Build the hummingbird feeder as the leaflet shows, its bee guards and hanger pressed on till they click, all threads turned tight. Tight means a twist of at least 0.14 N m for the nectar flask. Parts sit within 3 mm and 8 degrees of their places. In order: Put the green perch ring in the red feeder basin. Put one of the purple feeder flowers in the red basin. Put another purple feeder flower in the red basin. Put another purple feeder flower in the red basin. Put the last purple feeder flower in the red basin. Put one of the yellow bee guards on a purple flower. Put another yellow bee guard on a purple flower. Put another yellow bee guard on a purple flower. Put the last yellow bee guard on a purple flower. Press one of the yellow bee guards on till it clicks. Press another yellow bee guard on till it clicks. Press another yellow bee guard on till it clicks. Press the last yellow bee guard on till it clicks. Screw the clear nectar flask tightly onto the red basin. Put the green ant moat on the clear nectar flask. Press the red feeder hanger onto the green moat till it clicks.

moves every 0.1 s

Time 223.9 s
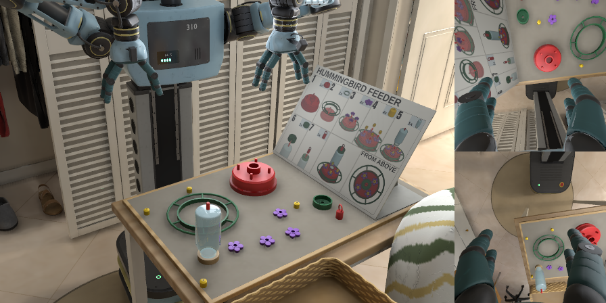C527 R443605531500600500590500544112t519434631i519566631m481566631r481434631e370547553 L538603550500600500410500457112t519566631i519434631m481434631r481566631e572562617

R500501501 L500501501
R500498501 L500498501
R500492501e501490500 L500492501e499490499
R499482501e501481501 L499482501e499480499
R499473501e501473501 L499473501e499472499
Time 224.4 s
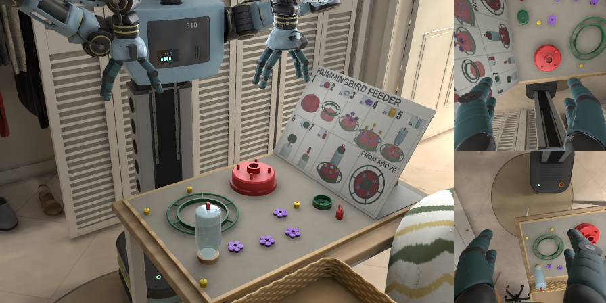C527 R443603531500600500590500544112t519434631i519566631m481566631r481434631e370545553 L538600550500600500410500457112t519566631i519434631m481434631r481566631e572560617

R499468502e501469501 L499468502e498469499
R500467502e501468501 L500467502e498468499
R500469501e501469501 L500469501e498468499
R500472501e501470501 L500472501e499470499
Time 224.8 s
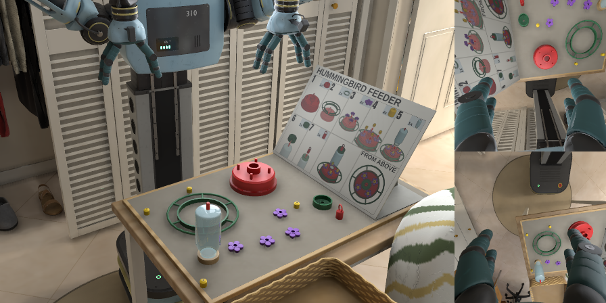C527 R443592531500600500590500544112t519434631i519566631m481566631r481434631e370536553 L538590550500600500410500457112t519566631i519434631m481434631r481566631e572550617

R500475501e501471500 L500475501e499471499
R499481501e501473499 L500481501e500474499
R499489501
hold
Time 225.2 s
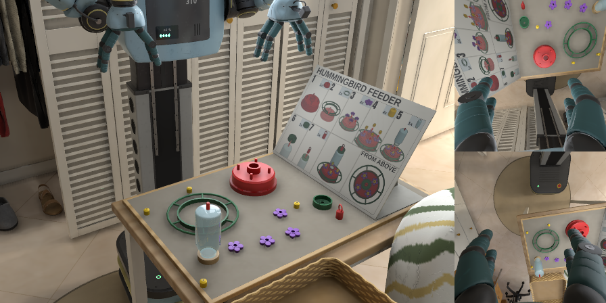C527 R443585531500600500590500544112t519434631i519566631m481566631r481434631e370528553 L538583550500600500410500457112t519566631i519434631m481434631r481566631e572542617

L499499501
hold
hold
hold
L500500502
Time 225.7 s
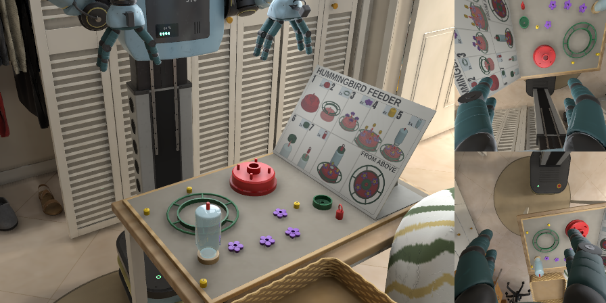C527 R443585531500600500590500544112t519434631i519566631m481566631r481434631e370527553 L538583550500600500410500457112t519566631i519434631m481434631r481566631e572542617

B504500502
B514499507
R501501500 B526499514
B537499519
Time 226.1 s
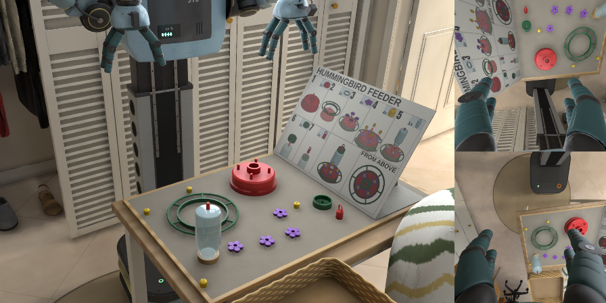C527 R448584525500600500589500546112t519434631i519566631m481566631r481434631e374527546 L543582547500600500411500454112t519566631i519434631m481434631r481566631e575542614

B545499523
B549498525
B549498526
B546499524
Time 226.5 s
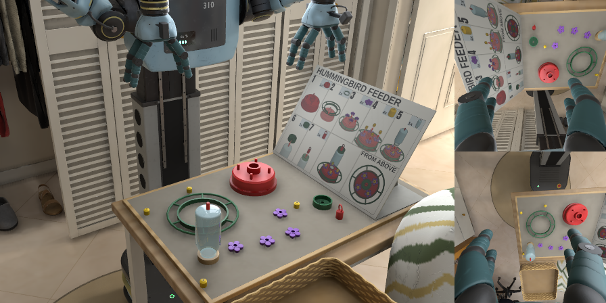C527 R466585505500600501585500553112t519434631i519566631m481566631r481434631e389527522 L558583533500600501415500448112t519566631i519434631m481434631r481566631e584542605

B539499520
B528499514
B516499508
hold
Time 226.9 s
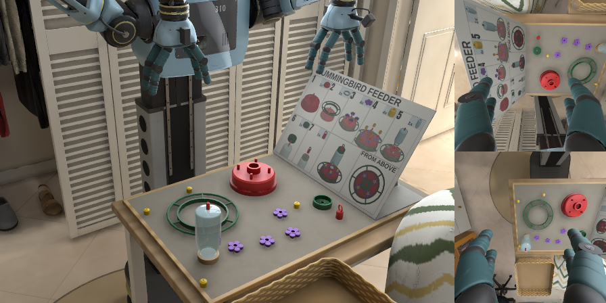C527 R475585496500600500583500556112t519434631i519566631m481566631r481434631e399527508 L567583527500600501417500445112t519566631i519434631m481434631r481566631e591542600

hold
hold
hold
hold
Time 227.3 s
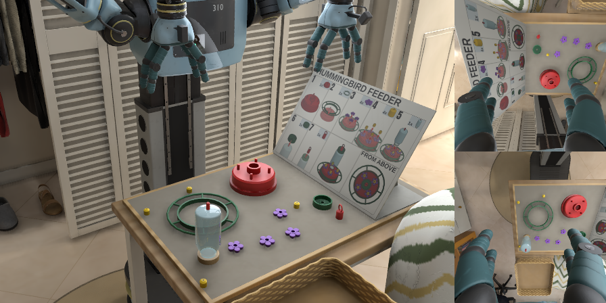C527 R474585497500600500583500556112t519434631i519566631m481566631r481434631e399527508 L566582529500600500417500445112t519566631i519434631m481434631r481566631e591542599

hold
hold
hold
hold
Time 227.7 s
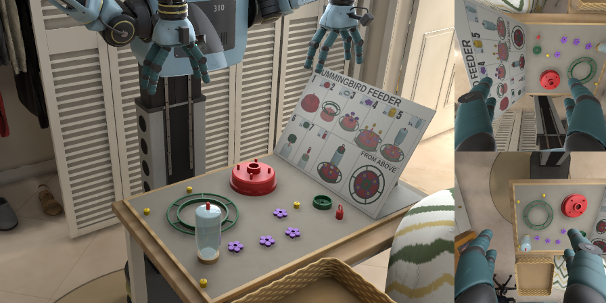C527 R475585496500600500583500556112t519434631i519566631m481566631r481434631e399527508 L566583528500600500417500445112t519566631i519434631m481434631r481566631e591542599

hold
hold
hold
hold
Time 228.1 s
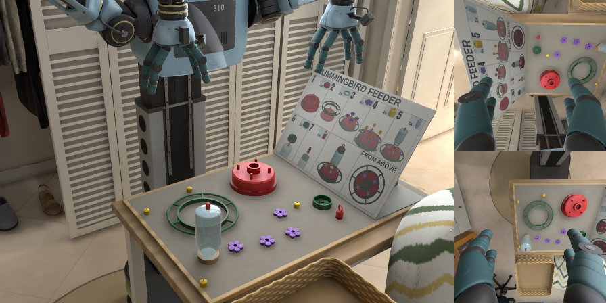C527 R475585496500600500583500556112t519434631i519566631m481566631r481434631e399527508 L566583528500600500417500445112t519566631i519434631m481434631r481566631e591542599

hold
hold
hold
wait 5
R499501500
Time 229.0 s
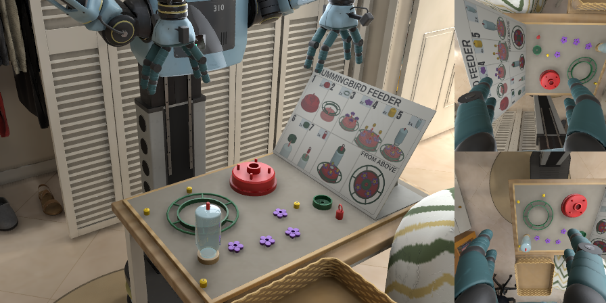C527 R475585496500600500583500556112t519434631i519566631m481566631r481434631e399527508 L566582528500600500417500445112t519566631i519434631m481434631r481566631e591542599

R500502497500501498500
R500503493500502496500e494503501
R500504487499504492500e490505503
R499505481499506489500e485508504
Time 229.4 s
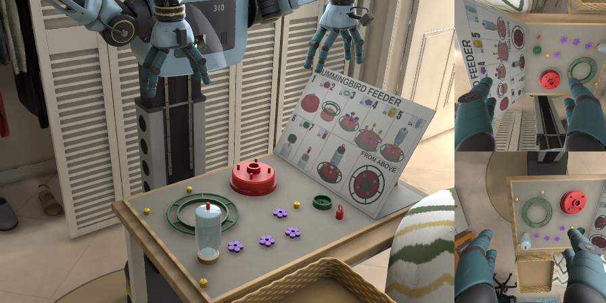C527 R475586494505600500584496553112t519434631i519566631m481566631r481434631e397528508 L566582528500600500417500445112t519566631i519434631m481434631r481566631e591542599

R499507475499507486500e481513504
R499509470498508484500e478517504
R499512465498509481500e476522504
R500514462497509479500e474527504
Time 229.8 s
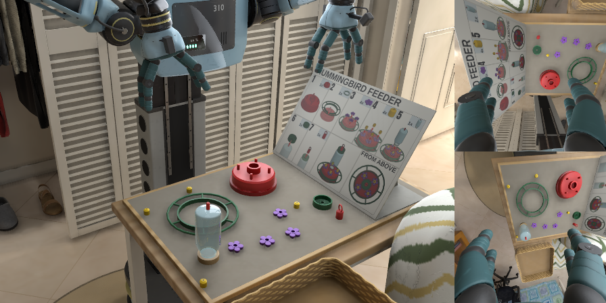C527 R475588484523597497587481546112t519434631i519566631m481566631r481434631e391533509 L566582528500600500417500445112t519566631i519434631m481434631r481566631e591542599

R501517459497509476500e473532504
R503520459496509474500e474538503
R507524460496508472500e476544501
R512528464496507471500e480549499
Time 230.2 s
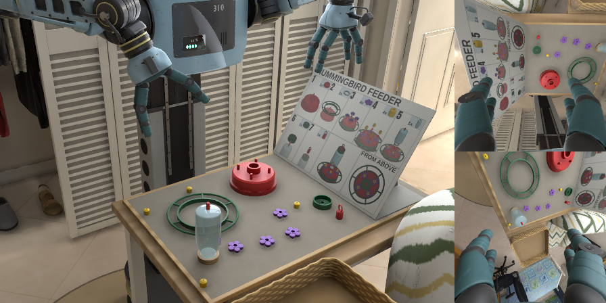C527 R476594470548587490582459539112t519434631i519566631m481566631r481434631e382545511 L566582528500600500417500445112t519566631i519434631m481434631r481566631e591542599

R520532470495505470500e485553497
R530534478495503469500e491559494
R542534488494500468500
R554532499492497468500e508563487
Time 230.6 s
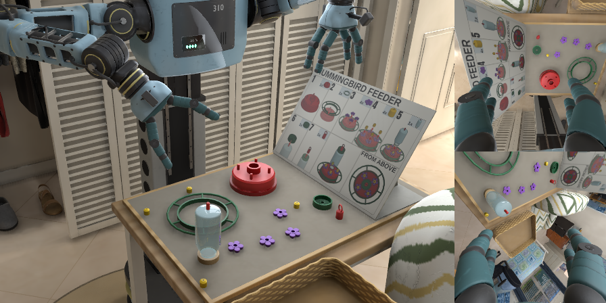C527 R486604462574566484565436540112t519434631i519566631m481566631r481434631e378563509 L566582528500600500417500445112t519566631i519434631m481434631r481566631e591542599

R565524507485494468500e517558484
R570506510474493468500e525550482
R568485514464491468500e527538482
R561466524457487467500e525525482
